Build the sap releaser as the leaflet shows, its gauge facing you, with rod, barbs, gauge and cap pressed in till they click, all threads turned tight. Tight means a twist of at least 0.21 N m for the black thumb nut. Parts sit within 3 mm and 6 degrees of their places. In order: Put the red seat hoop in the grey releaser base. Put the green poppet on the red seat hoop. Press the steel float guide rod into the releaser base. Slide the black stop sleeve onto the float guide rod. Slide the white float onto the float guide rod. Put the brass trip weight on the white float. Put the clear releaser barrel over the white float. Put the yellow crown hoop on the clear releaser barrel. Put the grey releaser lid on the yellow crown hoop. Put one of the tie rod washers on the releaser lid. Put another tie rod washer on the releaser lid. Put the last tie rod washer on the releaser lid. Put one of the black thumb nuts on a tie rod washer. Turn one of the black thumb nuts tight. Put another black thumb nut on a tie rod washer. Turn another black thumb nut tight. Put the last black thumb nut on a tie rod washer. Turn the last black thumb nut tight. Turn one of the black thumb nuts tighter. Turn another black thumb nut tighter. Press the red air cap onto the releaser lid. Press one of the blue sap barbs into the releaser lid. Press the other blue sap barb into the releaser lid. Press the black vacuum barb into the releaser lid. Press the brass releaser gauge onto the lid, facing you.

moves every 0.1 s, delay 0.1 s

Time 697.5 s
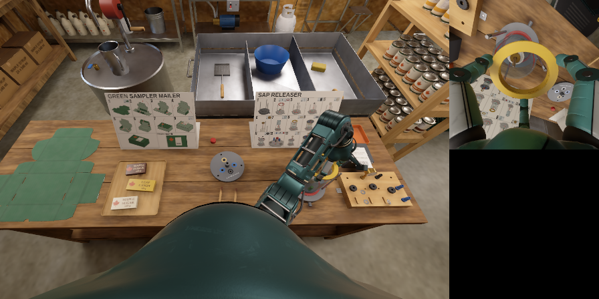C557 R593657335499600499400499498113t500435653i557533653m446531653e537626290 E501557

R505525503i474488499m527489498
R500523501i474488499m527489498
R499517500i473488499m527489498
R499510500i473488499m527489498
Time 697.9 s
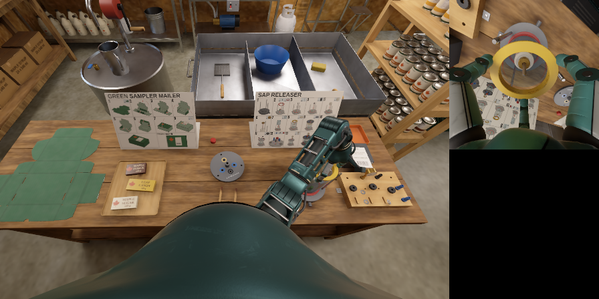C557 R597666338500600500400500499113t500435653i557533653m446531653e538626290 E501557

Ri473488499m527489498
Ri473488499m527489498
Ri473488499m527489498
R500500500500501500500i473488499m527490498
